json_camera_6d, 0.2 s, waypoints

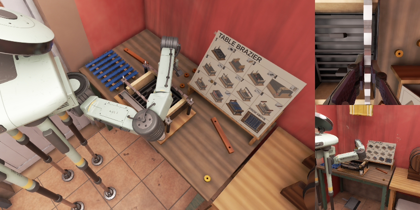R 49 -120 1125, 0 53 85, 73 -58 37, 12. Base. Camera 1022, 0 -54 -84
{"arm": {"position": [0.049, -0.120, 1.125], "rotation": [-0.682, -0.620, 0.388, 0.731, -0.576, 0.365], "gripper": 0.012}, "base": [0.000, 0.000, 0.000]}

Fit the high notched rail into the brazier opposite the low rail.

{"arm": {"position": [0.049, -0.120, 1.124], "rotation": [-0.682, -0.620, 0.389, 0.731, -0.576, 0.365], "gripper": 0.007}, "base": [0.000, 0.000, 0.000]}
